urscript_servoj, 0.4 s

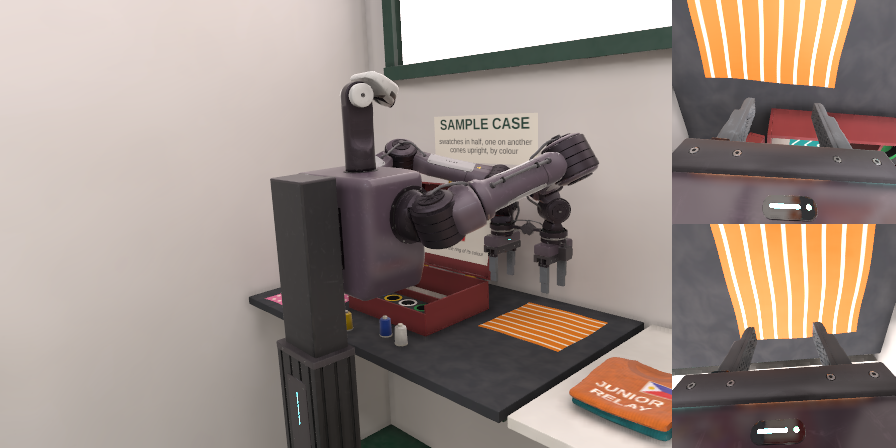R joints 113 28 -124 88 -68 21 56, 546 -175 134, 1 1 -100, 100 3 1, 65. L joints 107 1 -115 70 -72 24 72, 538 -15 134, 0 0 -100, -100 -4 0, 66. Torso joints 707. Base. Camera -730 -1028 653, 55 81 -21, 81 -58 -8
servoj([1.9784, 0.4954, -2.1627, 1.5287, -1.1848, 0.3667, 0.9696]) # right
rq_move(105) # right
servoj([1.8643, 0.0108, -2.0123, 1.2264, -1.2557, 0.4202, 1.2535]) # left
rq_move(103) # left
set_torso([0.707])
set_base([0.000, 0.000, 0.0000])

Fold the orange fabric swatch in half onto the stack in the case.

servoj([1.8680, 0.5015, -2.1969, 1.3879, -1.1357, 0.3330, 0.8485]) # right
servoj([1.7458, -0.1803, -2.1016, 0.9291, -1.2043, 0.4626, 1.1905]) # left
set_base([0.000, 0.000, -0.0002])
